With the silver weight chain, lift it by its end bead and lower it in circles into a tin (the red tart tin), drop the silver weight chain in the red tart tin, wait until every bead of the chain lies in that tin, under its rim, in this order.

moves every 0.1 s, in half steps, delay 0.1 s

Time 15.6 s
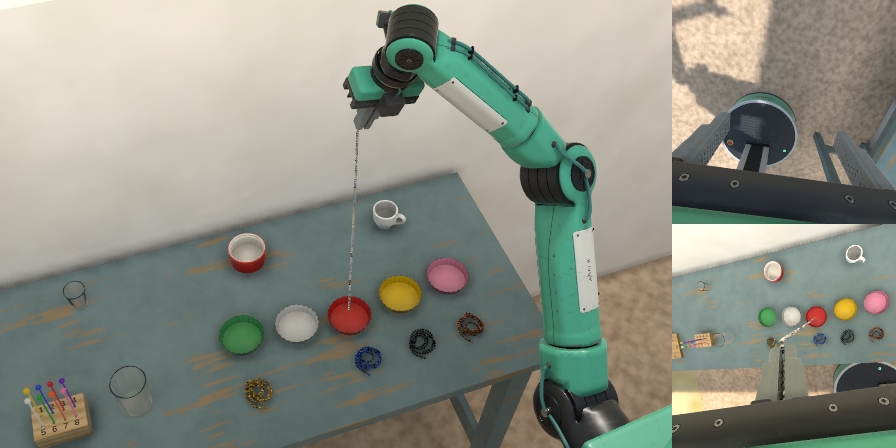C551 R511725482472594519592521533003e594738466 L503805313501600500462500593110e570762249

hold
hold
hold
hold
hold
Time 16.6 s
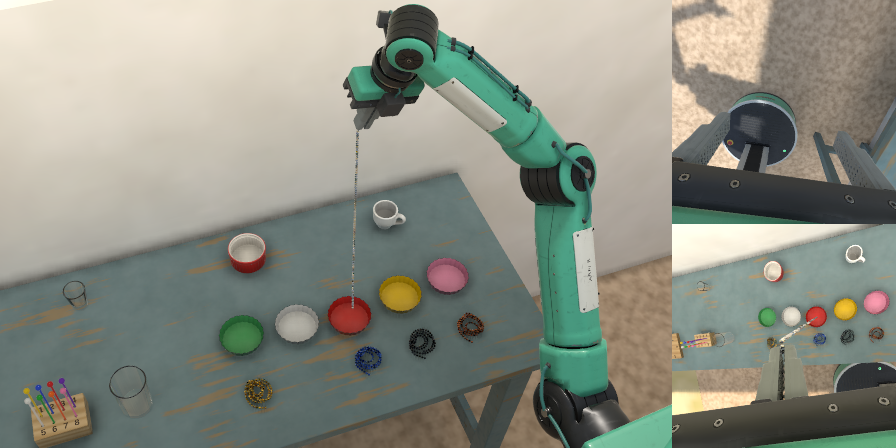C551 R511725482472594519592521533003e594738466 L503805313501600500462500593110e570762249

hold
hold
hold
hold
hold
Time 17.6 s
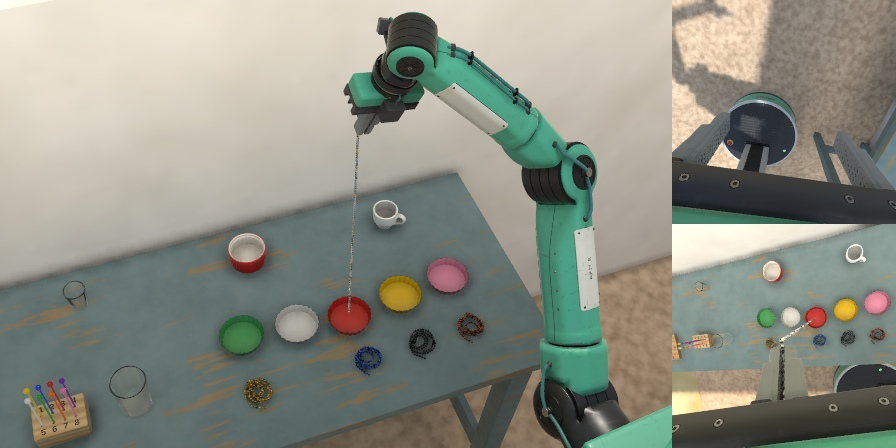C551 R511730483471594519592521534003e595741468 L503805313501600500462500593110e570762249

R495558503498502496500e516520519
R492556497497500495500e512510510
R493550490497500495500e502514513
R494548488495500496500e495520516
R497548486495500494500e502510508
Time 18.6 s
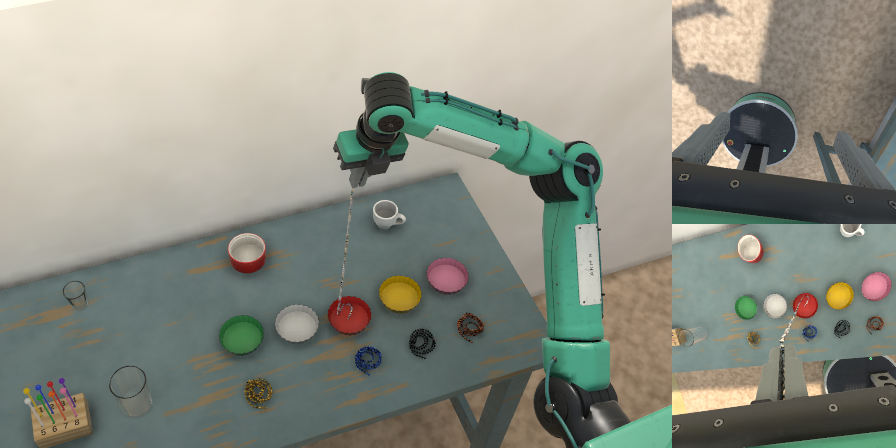C551 R510760478483598512594513532003e603751478 L503805313501600500462500593110e570762249

R524546503493500490500e520504503
R525544510493500490500e514508506
R519544515493500490500
R513546520495500491500
R503548523495500491500e496508506
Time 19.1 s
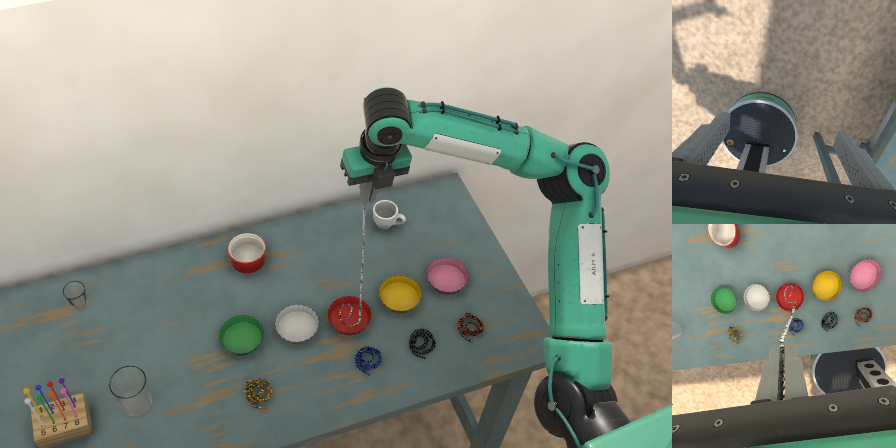C551 R515774481492599505595506531003e606755481 L503805313501600500462500593110e570763249

R496546522495500491500e494494496
R487544518496500493500e481498498
R480546510497500495500e474510507
R477548503495500496500
R475546495497500495500
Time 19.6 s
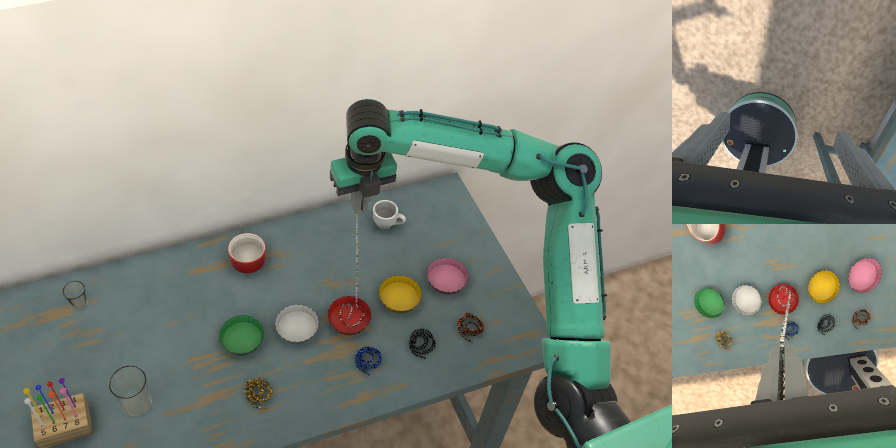C551 R511787486498600501595501531003e602756482 L503805313501600500462500593110e570762249

R480546483
R486546473500500500500
R497546468
R509546469
R520546474
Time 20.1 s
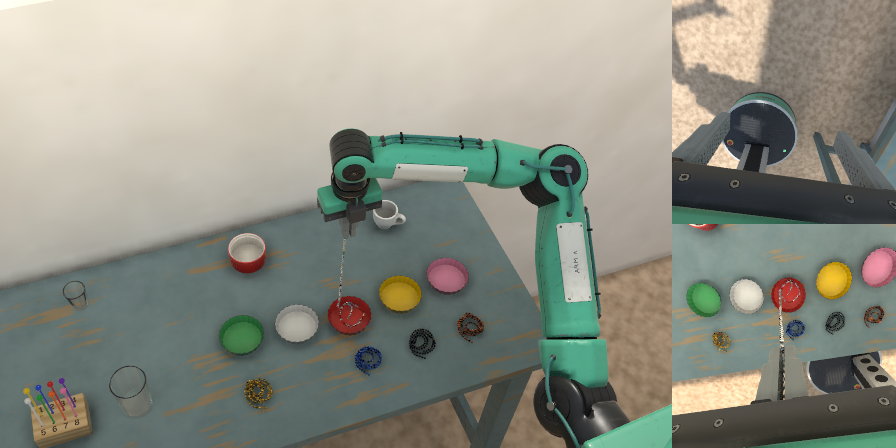C551 R507800479500600501595500531003e600760484 L503805313501600500462500593110e570762249

R528546479
R533546490
R535546502
R532548515
R525548523e520508503
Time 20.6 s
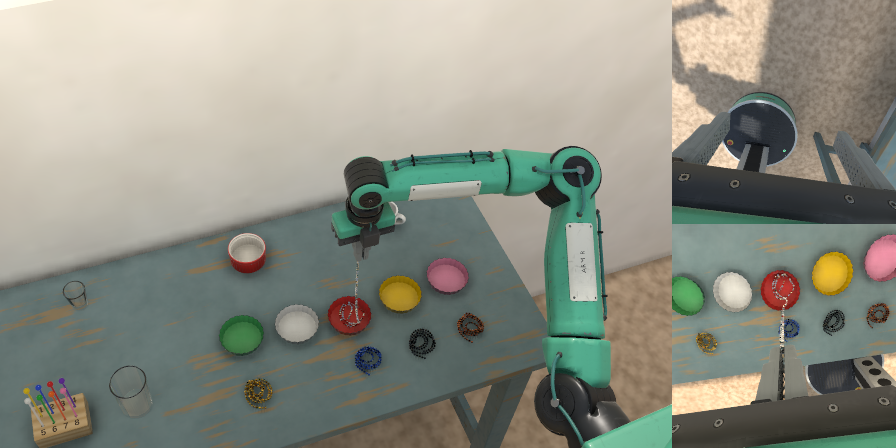C551 R515814478499600501595500531003e609764486 L503805313501600500462500593110e570762249

R514546531
R501546533
R487548531
R476548524
R468548512500500500500
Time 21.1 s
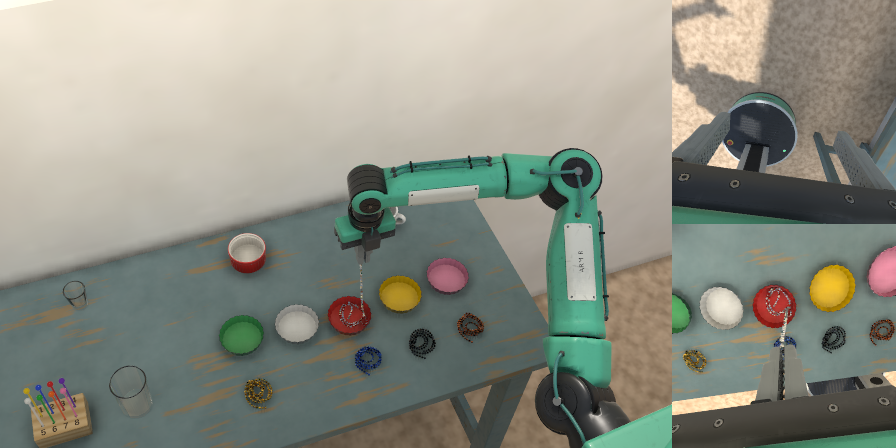C551 R513827486500600500595500531003e607768488 L503805313501600500462500593110e570762249

R466546499
R469546484
R475546473
R488546463
R501546459
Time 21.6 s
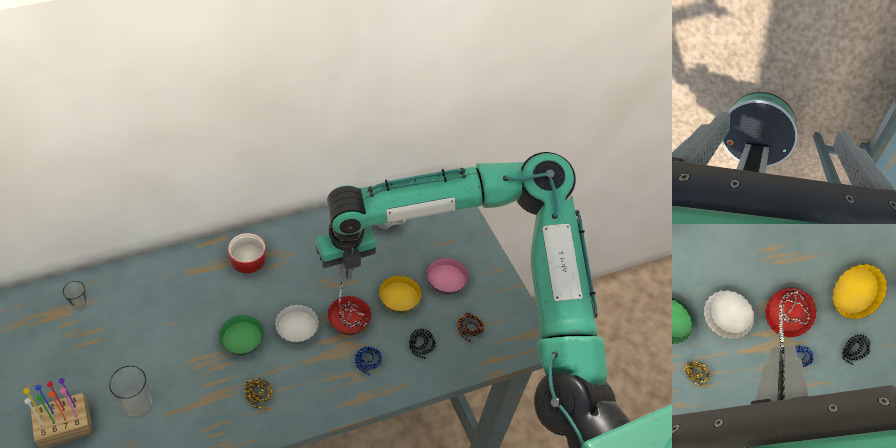C551 R506841482500600500595500531003e599772490 L503805313501600500462500593110e570762249

R516546460
R528546467
R539546480
R544548493
R542548512
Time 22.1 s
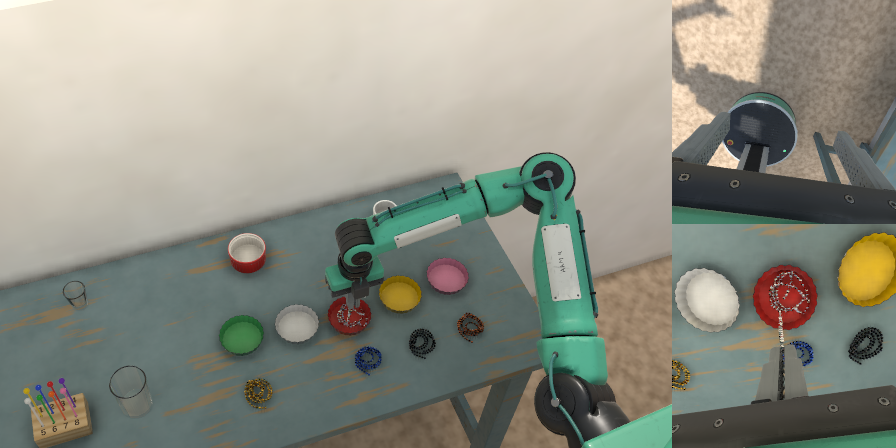C551 R513854475500600500595500531003e602772490 L503805313501600500462500593110e570762249

R536546526
R525546536
R510546542
R493544535
R481540523
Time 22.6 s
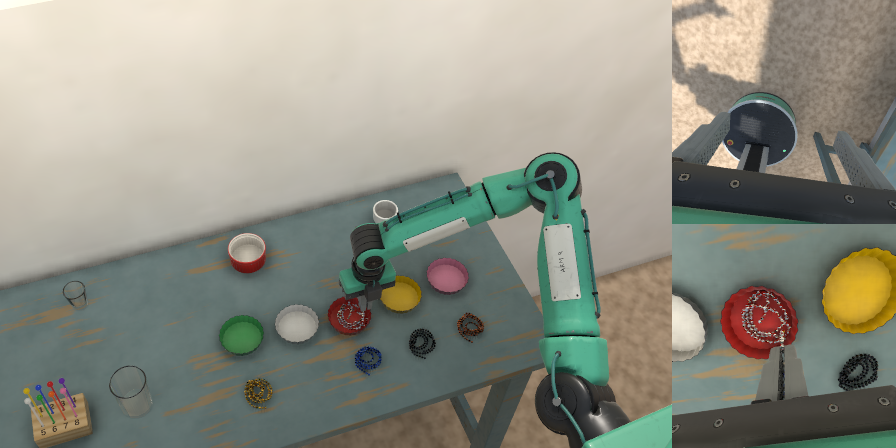C551 R517867485500600500595500531003e602773490 L503805313501600500462500593110e570762249

R478534509
R479528498
R483524489
R490520485
R495514487
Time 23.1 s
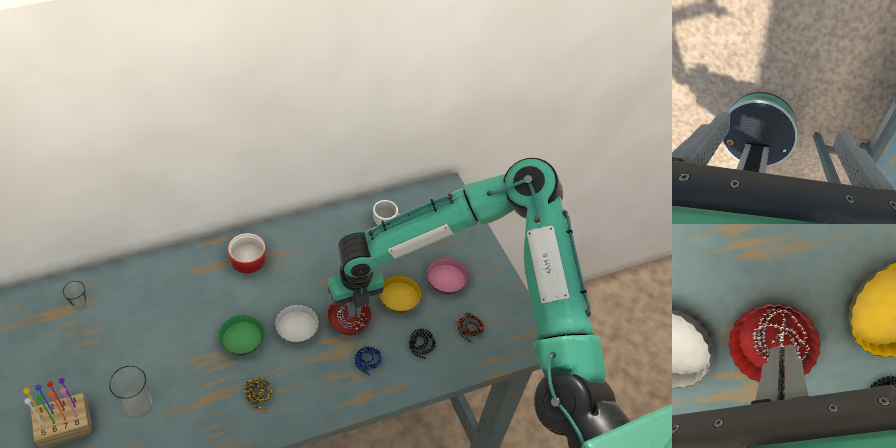C551 R512875485500600500595500531003e596778492 L503805313501600500462500593110e570762249

R500508491
R502504495
hold
hold
hold
R502496499500500500517
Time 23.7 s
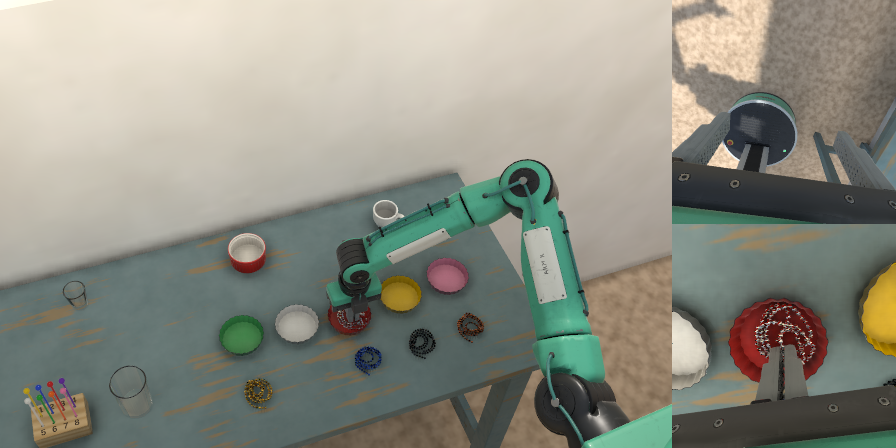C551 R511878483500600500595500531003e594779492 L503805313501600500462500593110e570762249

hold
hold
hold
R504490498500500500506
R504474498
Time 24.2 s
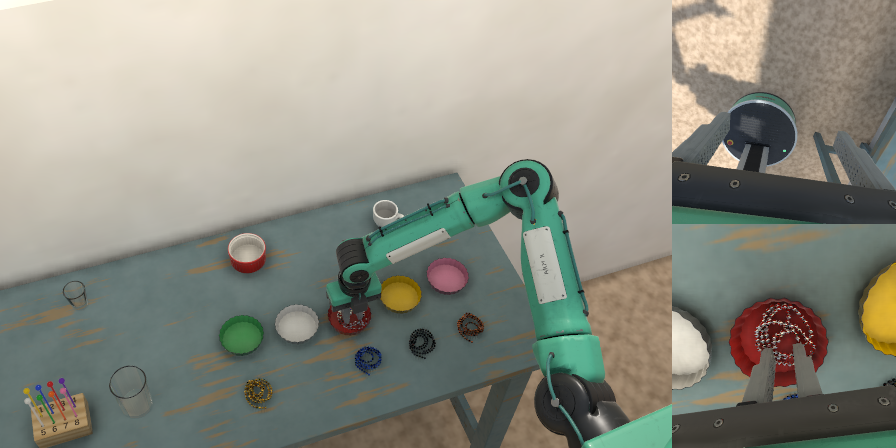C551 R511877483500600500595500531026e594779492 L503805313501600500462500593110e570762249

R502452499500500500524
R504432498
R504414498500500500540
R504404498500500500540
R502408499500502500539
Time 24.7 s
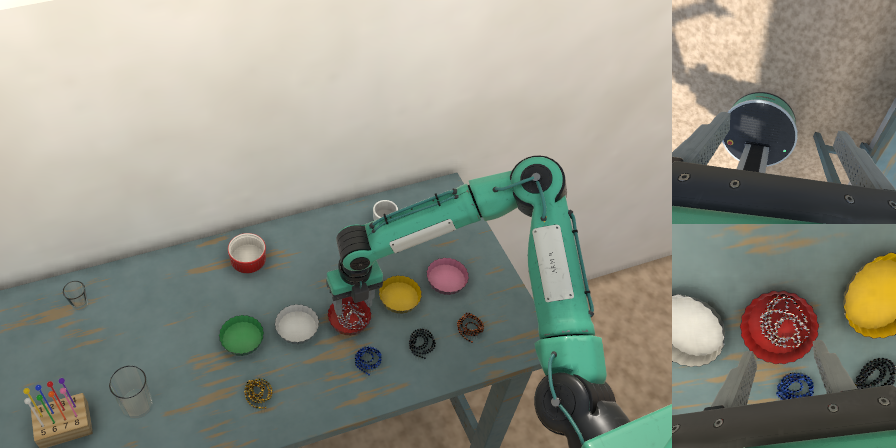C551 R511861483500600500595500531082e600774490 L503805313501600500462500593110e570762249

R502426499
R502450499500500500500
R502476499
hold
hold
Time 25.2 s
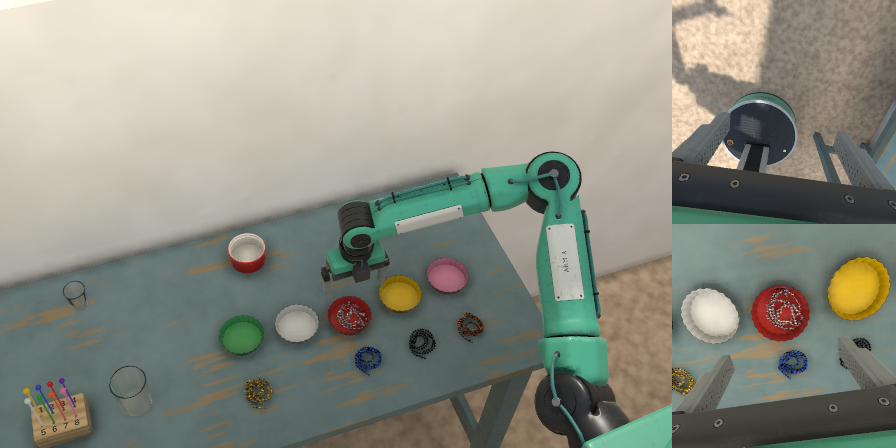C551 R511847483500600500595500531110e603771490 L503805313501600500462500593110e570762249

hold
hold
hold
hold
hold
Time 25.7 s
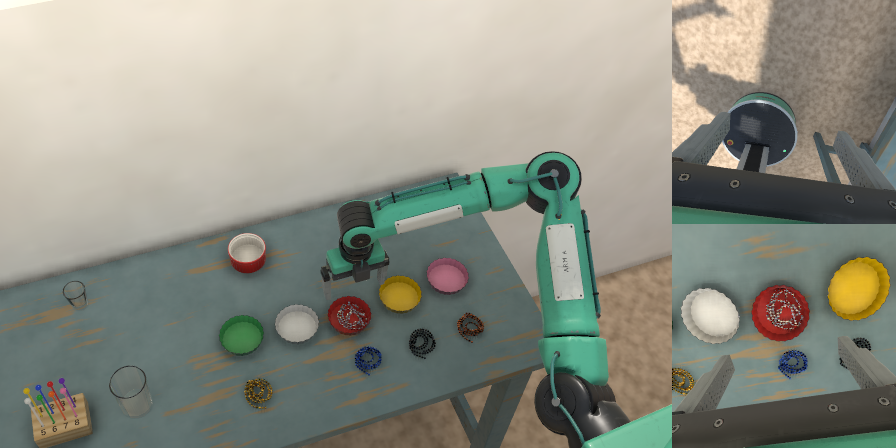C551 R511847483500600500595500531110e603771490 L503805313501600500462500593110e570762249

hold
hold
hold
hold
hold
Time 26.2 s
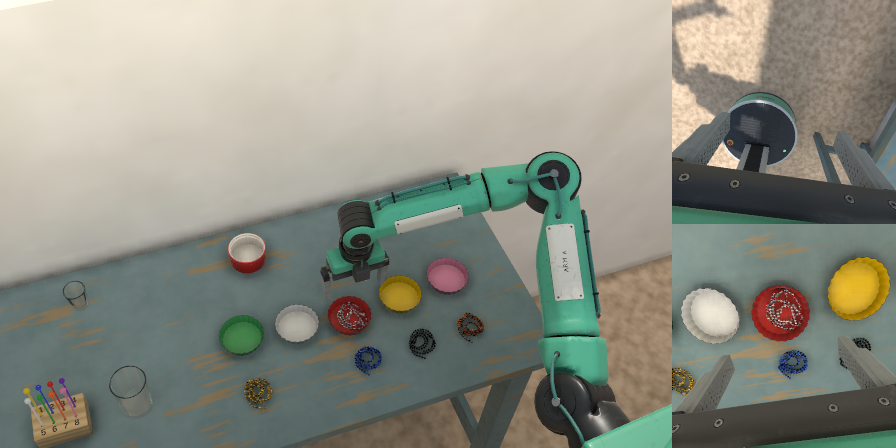C551 R511848483500600500595500531110e603771490 L503805313501600500462500593110e570762249

hold
hold
hold
hold
hold
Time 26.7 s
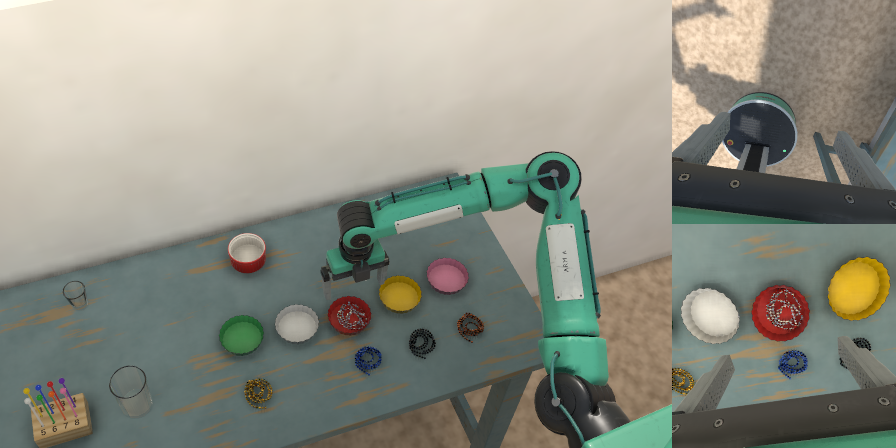C551 R511848483500600500595500531110e603771490 L503805313501600500462500593110e570762249

done
